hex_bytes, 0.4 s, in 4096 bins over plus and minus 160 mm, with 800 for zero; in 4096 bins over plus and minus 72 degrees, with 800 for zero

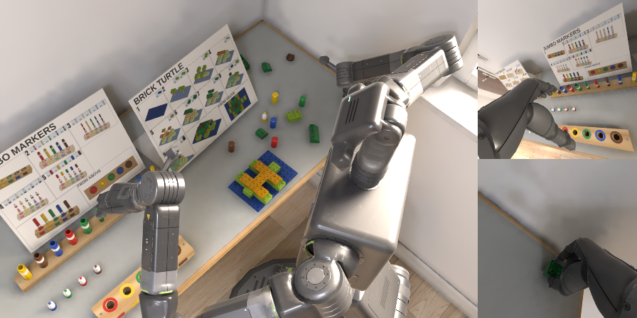R 440 1424 1175, 0 100 0, 68 0 73, 14, tips 15 27 124, 16 67 125, 7 44 70, -10 40 63, -20 39 57. L -211 1119 556, 0 100 0, 95 0 -32, 96, tips 15 12 123, 21 -106 124, 4 -106 125, -13 -107 122, -28 -104 102. Base. Camera 1455, 3 85 53, 100 -4 0

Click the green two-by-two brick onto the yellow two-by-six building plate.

7F15066448037FF54AFEE8008008008008008008008037DE8017FE7E27FA8007EC7FB8057FF800800800000800800800800800800800800800800800800800800800800800800
